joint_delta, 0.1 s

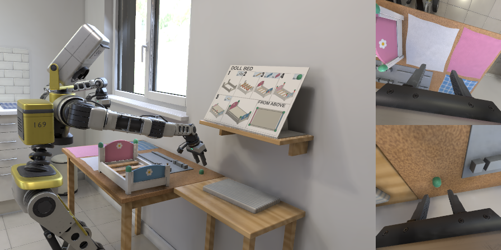R joints 78 12 -88 37 -109 54 -153, 703 -155 67, 48 3 -88, -6 100 0, 45. L joints 109 79 -92 124 -81 99 -133, 348 320 242, 9 0 -100, -1 100 0, 60. Torso joints 366. Base. Camera -316 -1362 547, 60 78 -18, 80 -60 6

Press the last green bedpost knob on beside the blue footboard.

R487471505441508479469500 B500500500
